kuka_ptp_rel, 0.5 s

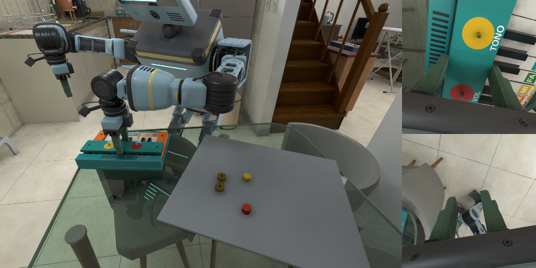R joints 138 74 -86 123 -79 101 78, 419 -352 136, -1 0 -100, -47 -88 0, 32. L joints 126 15 -88 88 -89 92 7, 533 21 63, 0 0 -100, -91 -41 0, 56. Torso joints 267. Base. Camera 940 481 479, -77 -33 -55, -41 91 2

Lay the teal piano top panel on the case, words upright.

L: PTP_REL {A1 -0.49, A2 0.01, A3 -0.27, A4 0.04, A5 -0.46, A6 -0.42, A7 0.01}
L: GRIP(45.7)
